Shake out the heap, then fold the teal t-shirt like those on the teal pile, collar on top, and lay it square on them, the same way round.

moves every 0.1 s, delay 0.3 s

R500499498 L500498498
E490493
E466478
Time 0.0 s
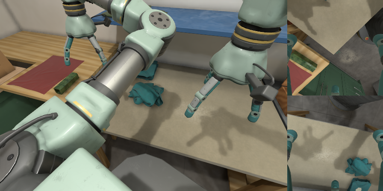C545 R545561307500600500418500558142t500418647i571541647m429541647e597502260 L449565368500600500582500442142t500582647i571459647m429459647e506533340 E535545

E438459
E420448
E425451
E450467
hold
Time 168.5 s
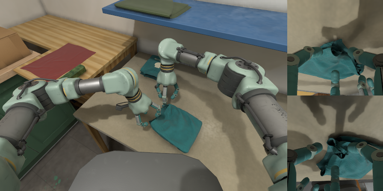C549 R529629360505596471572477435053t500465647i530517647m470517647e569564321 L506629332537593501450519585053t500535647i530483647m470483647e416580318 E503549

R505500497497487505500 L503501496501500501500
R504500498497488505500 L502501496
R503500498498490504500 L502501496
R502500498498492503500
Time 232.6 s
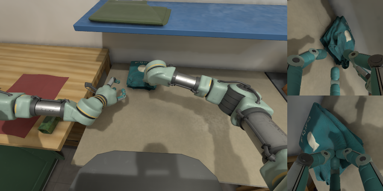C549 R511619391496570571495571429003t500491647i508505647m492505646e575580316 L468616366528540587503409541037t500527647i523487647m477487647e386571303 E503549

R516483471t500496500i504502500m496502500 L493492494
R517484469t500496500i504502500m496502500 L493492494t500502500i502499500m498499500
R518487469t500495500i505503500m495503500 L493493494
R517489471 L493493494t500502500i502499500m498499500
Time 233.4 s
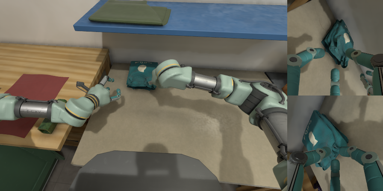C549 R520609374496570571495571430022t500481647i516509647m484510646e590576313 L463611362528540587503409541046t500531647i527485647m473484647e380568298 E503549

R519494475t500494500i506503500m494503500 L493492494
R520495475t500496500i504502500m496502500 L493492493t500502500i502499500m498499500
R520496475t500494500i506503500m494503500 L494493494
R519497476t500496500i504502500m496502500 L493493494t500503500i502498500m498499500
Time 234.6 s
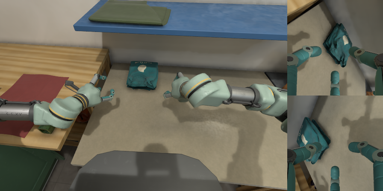C549 R536606354496571571495571429058t500463647i533519647m468518646e607574303 L456606358528540587503409541059t500537647i532482647m468481647e374564292 E503549

hold
hold
hold
hold
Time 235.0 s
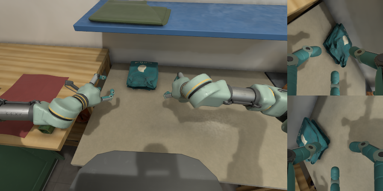C549 R536606354496571571495571429059t500463647i533519647m468519646e607574303 L456606358528540587503409541059t500537647i532482647m468481647e374564292 E503549

hold
hold
hold
hold
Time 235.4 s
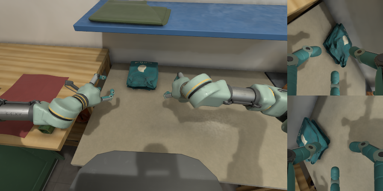C549 R536606354496571571495571429059t500463647i533519647m468519646e607574303 L456606358528540587503409541059t500537647i532482647m468481647e374564292 E503549

done
